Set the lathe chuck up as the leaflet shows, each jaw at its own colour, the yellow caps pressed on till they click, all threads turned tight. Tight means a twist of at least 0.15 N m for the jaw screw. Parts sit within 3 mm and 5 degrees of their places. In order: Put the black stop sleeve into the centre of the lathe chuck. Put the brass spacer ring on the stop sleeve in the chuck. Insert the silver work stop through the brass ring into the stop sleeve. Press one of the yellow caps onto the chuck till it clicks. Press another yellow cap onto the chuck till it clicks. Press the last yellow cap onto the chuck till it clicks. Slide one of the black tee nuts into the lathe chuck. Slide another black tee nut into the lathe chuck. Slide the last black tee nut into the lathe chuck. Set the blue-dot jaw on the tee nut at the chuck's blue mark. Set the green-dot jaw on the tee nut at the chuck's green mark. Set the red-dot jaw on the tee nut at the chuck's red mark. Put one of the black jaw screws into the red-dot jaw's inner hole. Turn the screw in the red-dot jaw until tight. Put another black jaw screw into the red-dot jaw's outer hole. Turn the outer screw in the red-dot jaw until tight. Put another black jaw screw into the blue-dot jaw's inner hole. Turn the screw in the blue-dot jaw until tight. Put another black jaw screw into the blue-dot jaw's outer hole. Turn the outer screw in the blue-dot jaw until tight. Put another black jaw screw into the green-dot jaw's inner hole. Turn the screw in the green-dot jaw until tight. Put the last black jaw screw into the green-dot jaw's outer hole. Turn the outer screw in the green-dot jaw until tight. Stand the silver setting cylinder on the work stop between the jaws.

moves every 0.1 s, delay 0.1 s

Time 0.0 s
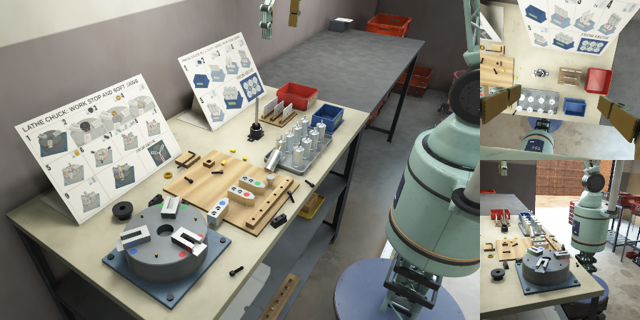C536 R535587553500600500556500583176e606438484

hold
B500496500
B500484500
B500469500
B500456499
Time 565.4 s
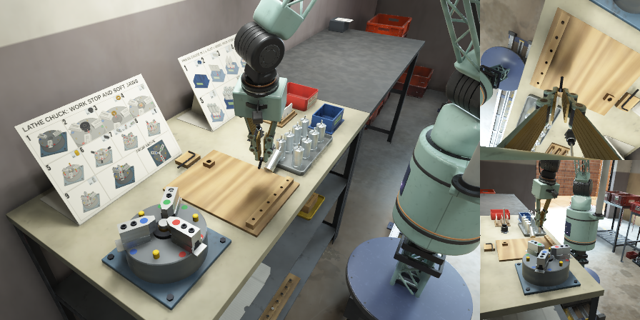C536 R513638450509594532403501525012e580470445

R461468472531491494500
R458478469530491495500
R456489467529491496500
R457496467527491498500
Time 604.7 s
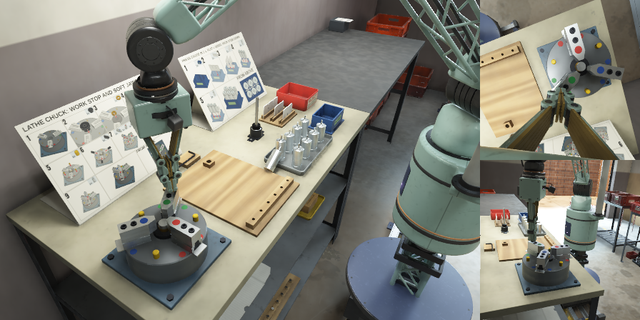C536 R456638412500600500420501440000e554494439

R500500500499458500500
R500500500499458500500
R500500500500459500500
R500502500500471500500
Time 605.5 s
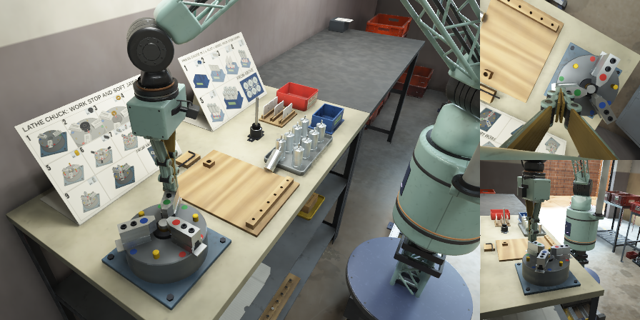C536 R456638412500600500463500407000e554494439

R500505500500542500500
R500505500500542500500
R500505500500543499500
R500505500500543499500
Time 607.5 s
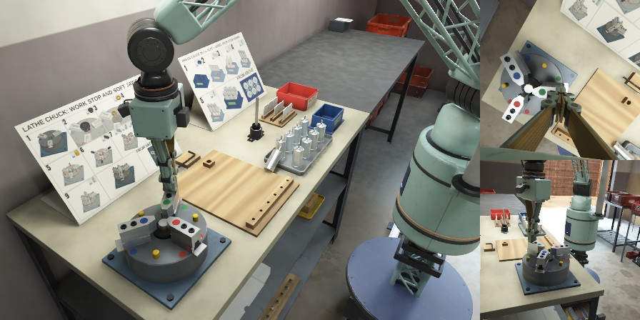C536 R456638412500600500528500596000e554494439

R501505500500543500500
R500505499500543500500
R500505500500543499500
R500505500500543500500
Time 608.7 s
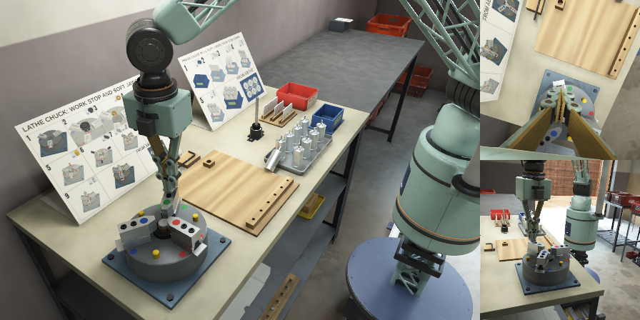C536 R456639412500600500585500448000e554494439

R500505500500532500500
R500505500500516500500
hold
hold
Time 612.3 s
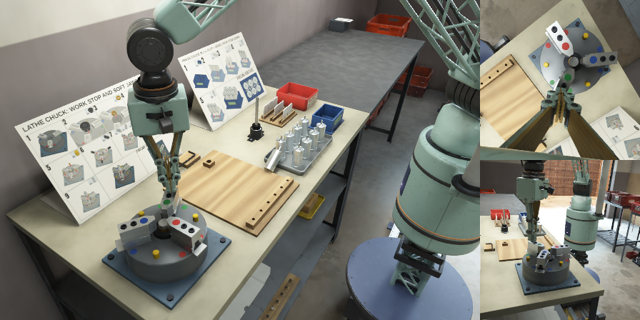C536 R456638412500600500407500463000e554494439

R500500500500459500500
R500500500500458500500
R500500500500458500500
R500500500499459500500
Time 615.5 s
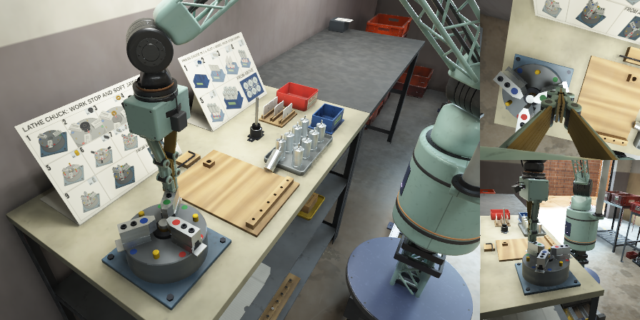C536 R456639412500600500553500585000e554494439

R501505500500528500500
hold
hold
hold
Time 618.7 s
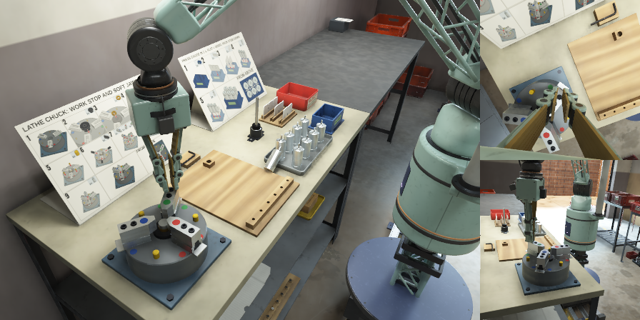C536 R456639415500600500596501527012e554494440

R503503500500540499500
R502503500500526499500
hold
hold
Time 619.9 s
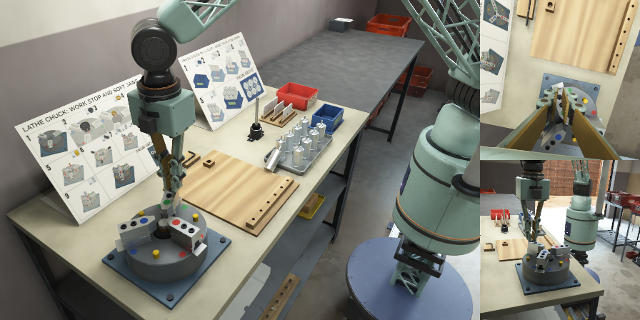C536 R458639414500600500587500451011e555493440

R501503500500507500500
R502503499500523500500
R502503498500536500500
R502503498500532499500
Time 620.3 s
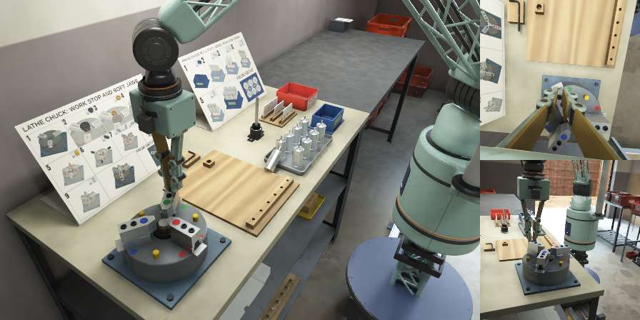C536 R458639414499600500570500429011e556492440

R501503498500516499500
R500503499
hold
R500500500500500500500
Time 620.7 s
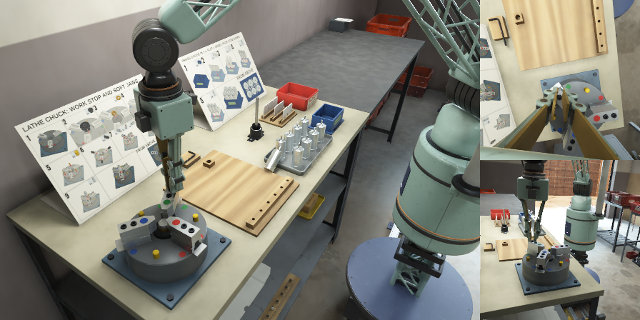C536 R458639414500600500560500420012e555493440

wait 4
R500500500500500500510
R500500500500500500506
hold
hold
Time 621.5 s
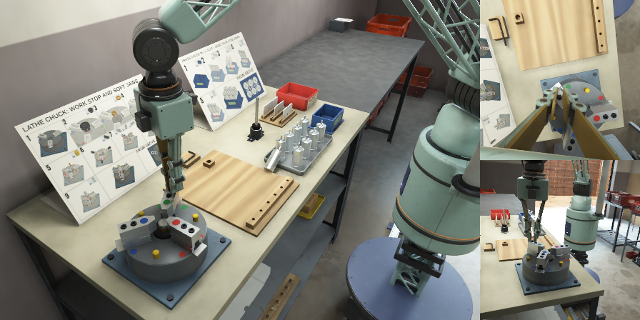C536 R458639414500600500560500420018e556492440

hold
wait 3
R504496503500495500500
R509492508500487500532
R516494515499476501500
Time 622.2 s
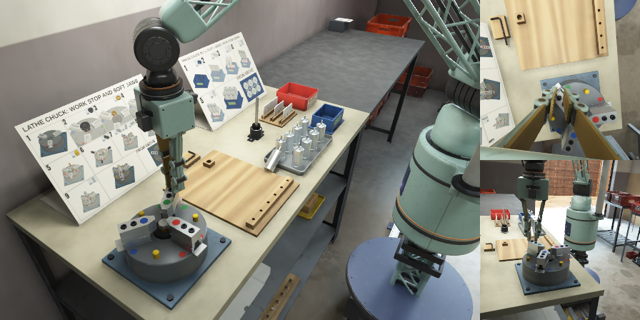C536 R460637415500600500567500425018e557490441

R522500520498468501500
R525504523498464501500
R526503523498463500500
R525503523499464500500
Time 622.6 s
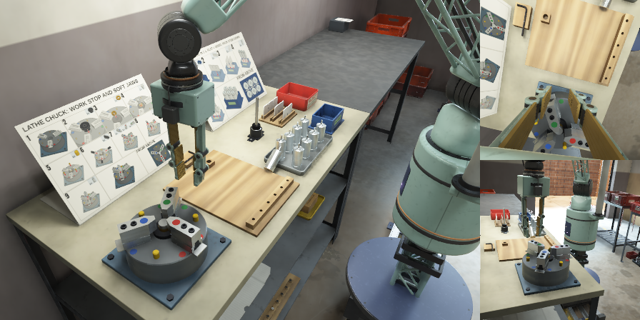C536 R470638424498600497594501467050e564483447

R525504523499464499500
R525503522499464499500
R525504523499464498500
R525504522498464498500
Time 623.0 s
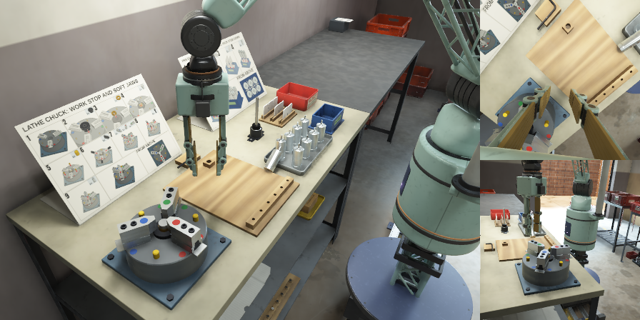C536 R480640434500600494598501518050e568478453

R525504523498463498500
R526504524499462498500
R527504524499462498500
R527504524500461497500
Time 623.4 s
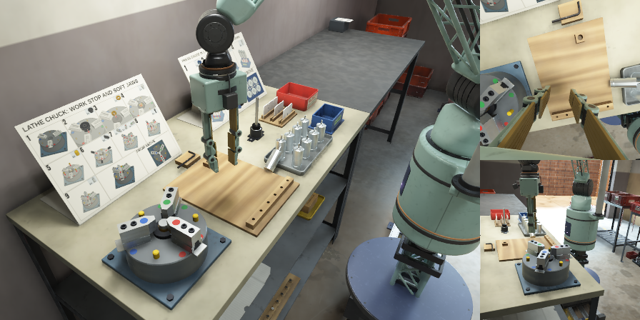C536 R490641442504600493579501562050e571475458

R527504525500460497500
R527505525500460497500
R528505526500460497500
R528504525501460497500
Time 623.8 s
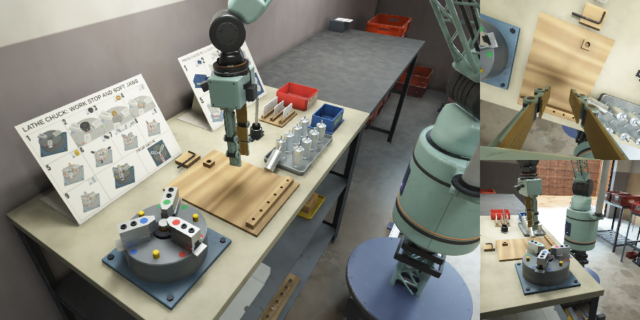C536 R502643454510599496525502597050e574472463

R528504525502459497500
R527504525502460497500
R528505525502460497500
R528504526502460497500
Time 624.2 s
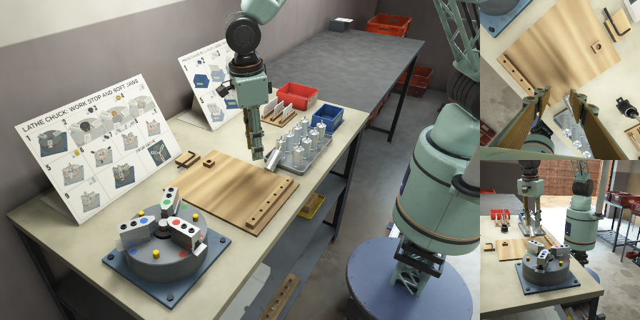C536 R514645464512599503467501594050e578469466

R527504525503460497500
R526508525503462498500
R524512523503466498500
R517516517503479498500
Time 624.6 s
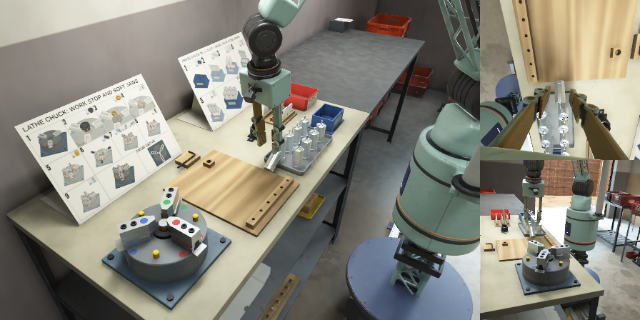C536 R525649475510599512423501563050e582467467

R508516509502492499500
R503511503
hold
hold
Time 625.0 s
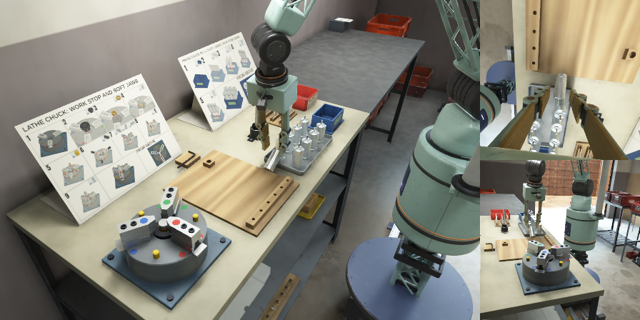C536 R528653477510599514418500557050e579468468

hold
hold
hold
R501508503
R502515505
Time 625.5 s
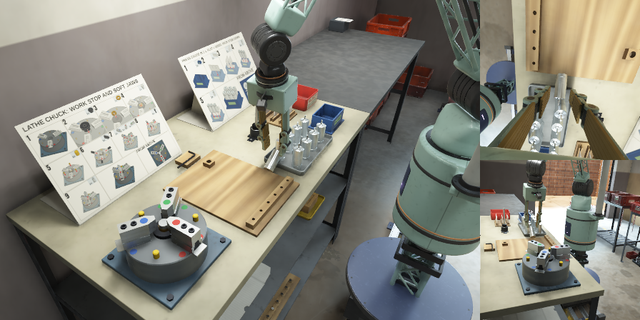C536 R527653477510598514418500558050e579469468

R503519506
R504518505
R503516504
R502514503
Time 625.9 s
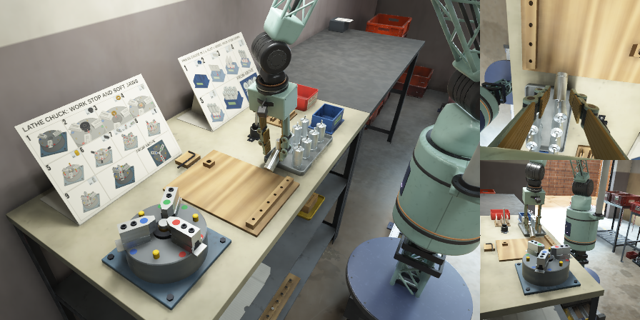C536 R529661480511598514418501558050e573473469

R502508502
R501503501500500500471
hold
hold
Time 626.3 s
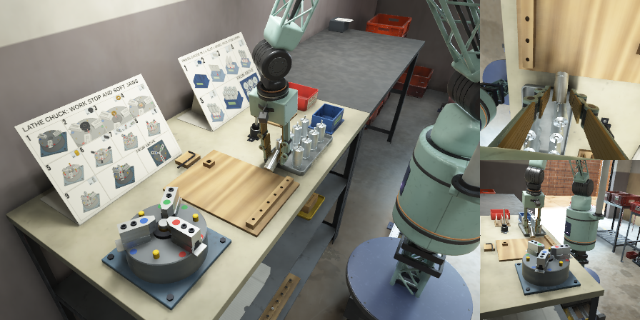C536 R530664480511598514418501558050e572474469

hold
hold
hold
R499498500
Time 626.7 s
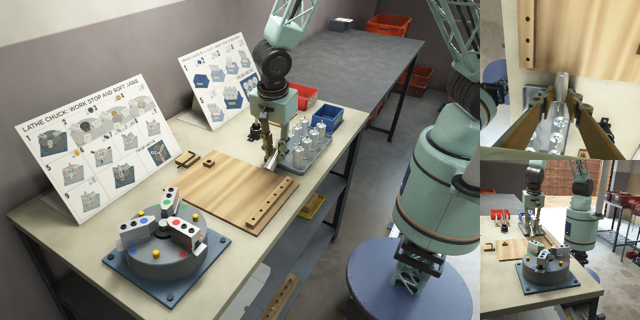C536 R529664480511598514418501558033e572474469

R497489497
R494477493501501500500
R489462485504507498500
R482453479506515495500
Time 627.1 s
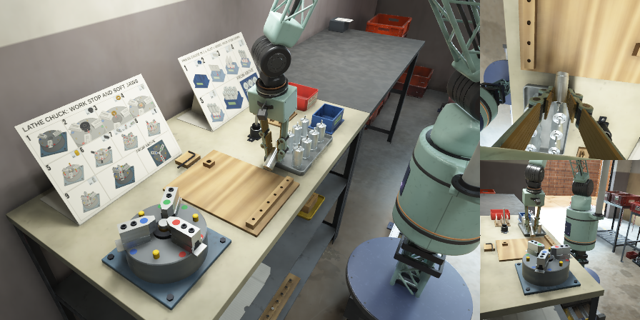C536 R528658478511598515419500559033e577470467

R477448473508521491500
R473448471509525489500
R470453467508526488500
R468458465507527488500
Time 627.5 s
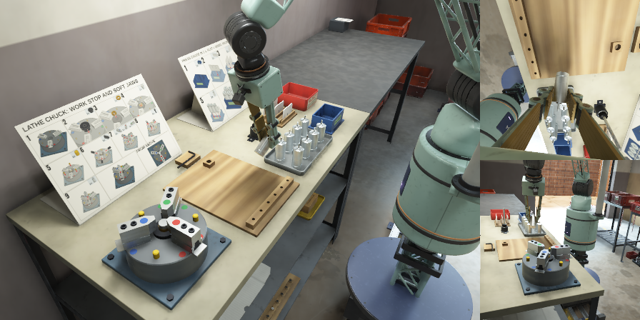C536 R520639469525595520438500578033e576471460

R466468462506527487500
R464477459505527486500
R463489458503526486500
R463496457502525486500
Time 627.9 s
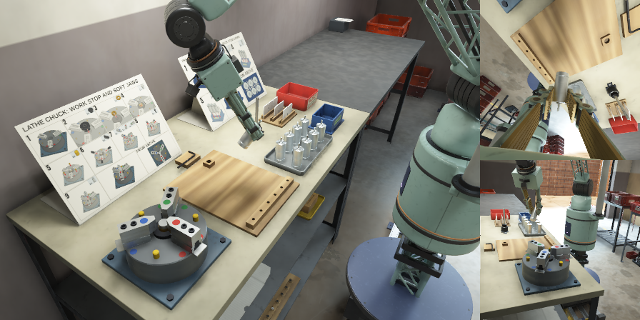C536 R504623451551585513476499597033e555490454

R463500457500524487500
R462501456499524487500
R461501456497525487500
R460502455496525487500
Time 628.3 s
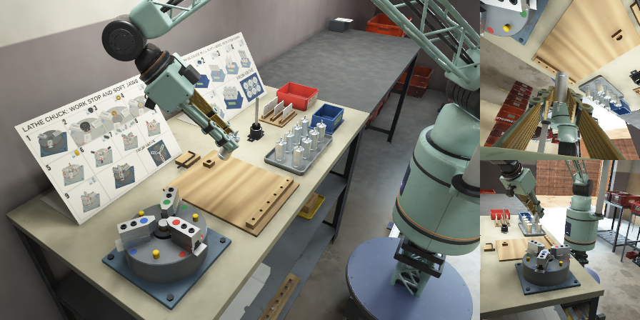C536 R490622435566575498505498600033e540508452

R460502454494526487500
R458502452493528487500
R456501452492529487500
R456501451490530487500
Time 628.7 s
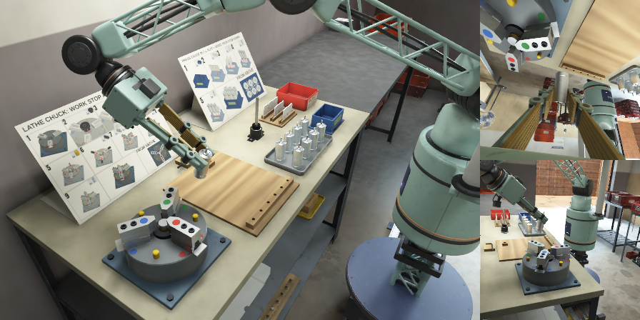C536 R471622413572561467543498590033e521542454

R459502453489528488500
R464505460489525490500
R472509471491519493500
R485514485494512496500
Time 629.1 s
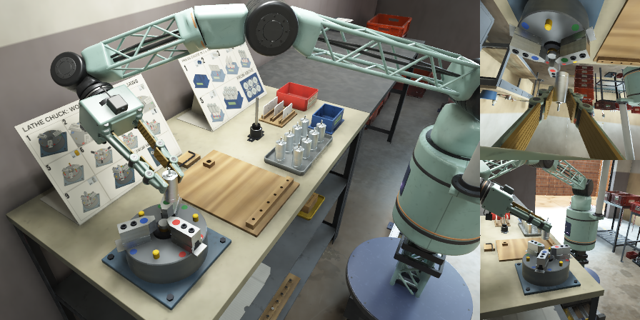C536 R455624395565545438570499572033e515560457

R494513495
R499507500
hold
R500499501
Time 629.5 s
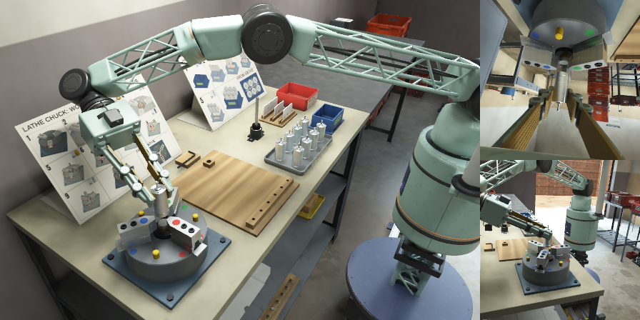C536 R453628392561540432575500566033e515561459

hold
hold
R500500500
R499501500
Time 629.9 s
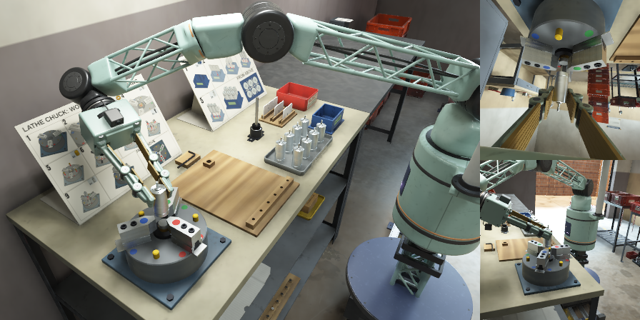C536 R453628392561541432575500567033e515560459

R499503500
R500504500
R501504500
R500504501
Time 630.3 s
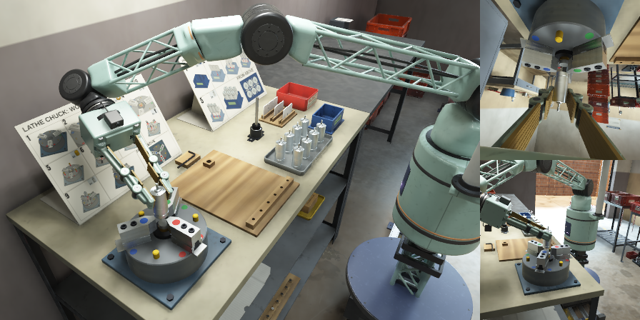C536 R453630392561541432575500567033e514562459

R499504501
R500504500
R500503500
R500503500
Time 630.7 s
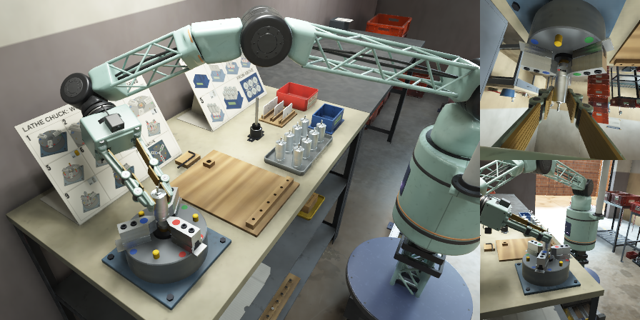C536 R453632392561541432575500567033e514563459

R500504501
R500504500
R500504500
R500504500
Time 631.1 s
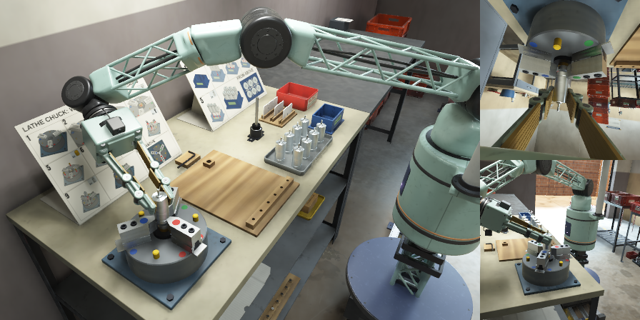C536 R453634392561541432575500567033e514564459

R500504500
R500504500
R500503501
R500502501
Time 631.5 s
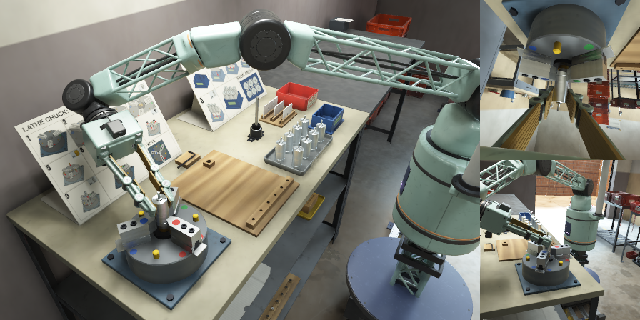C536 R453636392561541432575500567033e513565459

hold
R500499500
hold
hold
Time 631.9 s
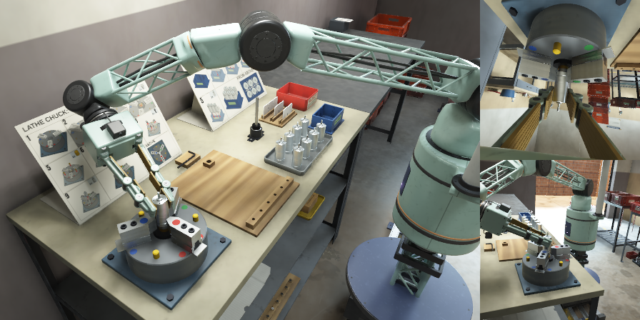C536 R453636392561540432575500566033e513565459

hold
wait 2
R500500501500500500515
hold
hold
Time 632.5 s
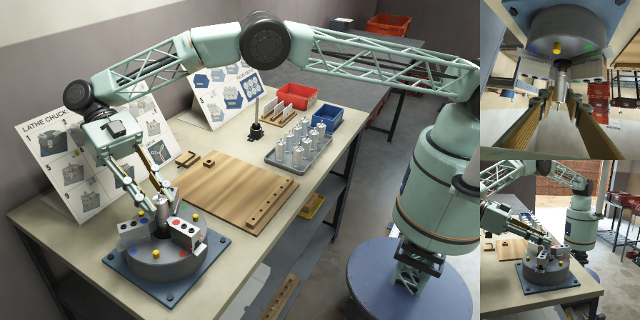C536 R453636392561541432575500567033e513565459

R500500500
hold
hold
hold
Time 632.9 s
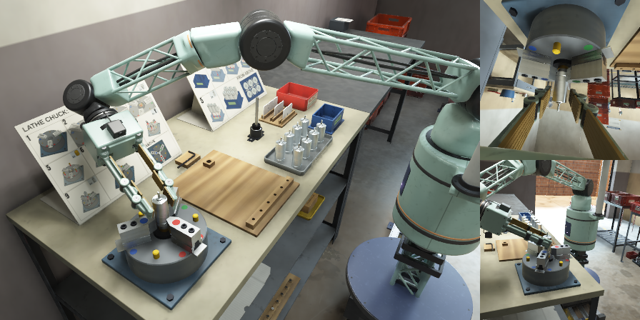C536 R453636392561541432575500567048e513565459

hold
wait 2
R497489503
R493476508502500502522
R487461515509500508500
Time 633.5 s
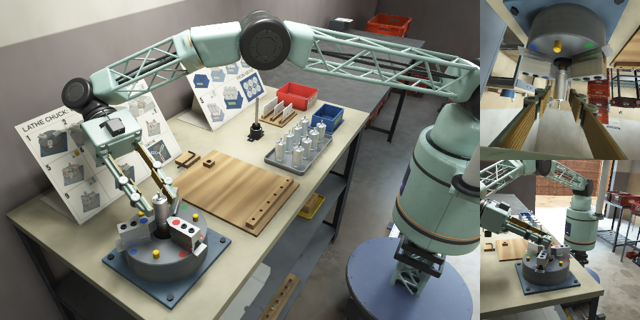C536 R451631394561542432575500567048e514564459

R483452519515500514500
R482448522520500518500
R482454521521500518500
R486470515517500514500
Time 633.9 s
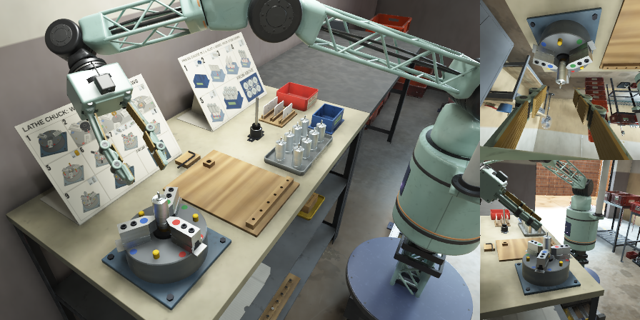C536 R444612402548568445575500566070e520543458

R491489509511500509500
R496500503505500505500
R499500501
hold
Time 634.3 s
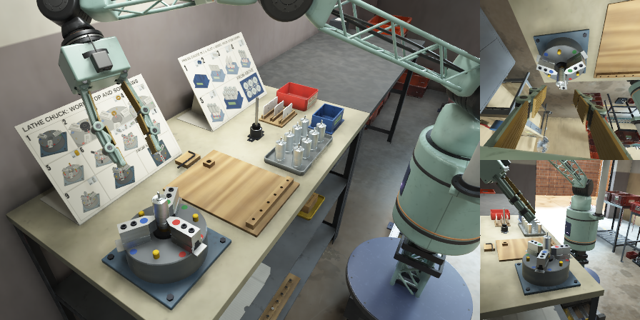C536 R442608405542577452575500566070e524536457

hold
hold
hold
hold
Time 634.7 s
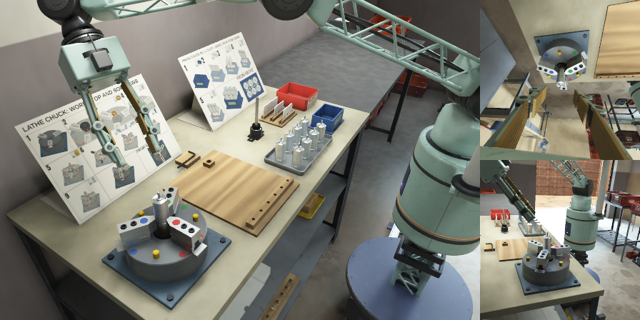C536 R442609405542577452575500566070e524536457

hold
hold
hold
hold
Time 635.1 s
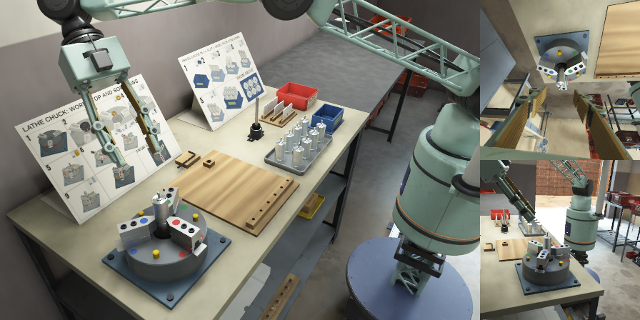C536 R442609405542577452575500566070e524536457

hold
hold
hold
hold
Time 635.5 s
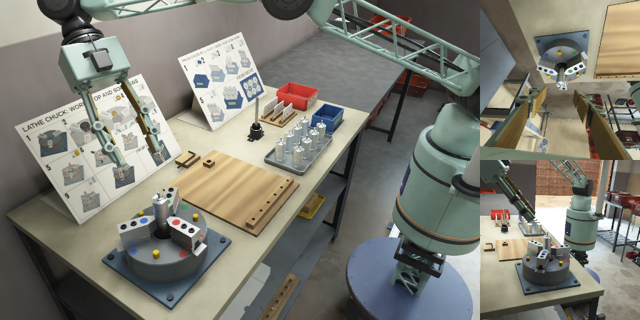C536 R442609405542577452575500566070e524536457

done
